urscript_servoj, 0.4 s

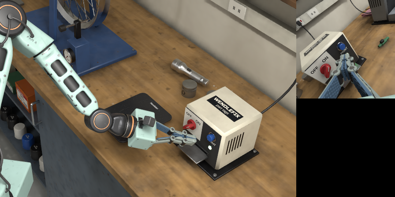R joints -96 50 -58 133 -163 38 54, 522 320 132, 90 26 -36, 16 -95 -27, 0. Torso joints 351. Camera 482 -714 1142, -6 76 -64, 99 13 5
servoj([-1.6819, 0.8777, -1.0090, 2.3166, -2.8494, 0.6564, 0.9459])
rq_move(255)
set_torso([0.351])

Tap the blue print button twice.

servoj([-1.5895, 0.6876, -0.9962, 2.1623, -2.8616, 0.2387, 0.5833])
